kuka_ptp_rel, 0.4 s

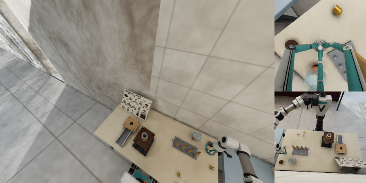R joints 70 57 -77 58 -97 80 64, 603 -471 76, 0 0 -100, -46 89 0, 10, tips 0 -12 199, 10 6 199, -9 6 198. Torso joints 404. Base. Camera 60 29 1149, 60 36 -71, 50 -87 -1

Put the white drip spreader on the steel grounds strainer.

PTP_REL {A1 5.94, A2 2.60, A3 1.47, A4 10.53, A5 -0.25, A6 8.73, A7 5.74}
GRIP(0.0)
